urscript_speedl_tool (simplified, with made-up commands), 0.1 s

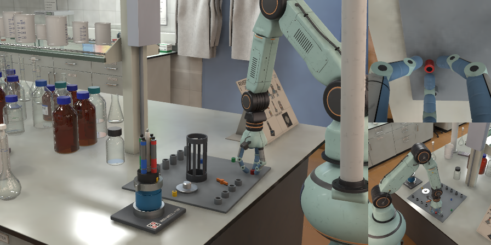R 248 619 1585, 1 100 0, -53 1 84, 25, tips 0 -21 146, 18 10 146, -18 10 147. Base. Camera 1446, 0 27 96, 100 -1 0

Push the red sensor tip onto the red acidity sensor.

speedl(in_tool([0.000, 0.000, 0.000, 0.00, 0.00, 0.00]), a=5)
rq_move(213)
set_thumb([0.000, 0.020, 0.000])
set_index([-0.016, -0.014, 0.000])
set_middle([0.021, -0.008, -0.001])
set_base([0.000, 0.000, 0.00])
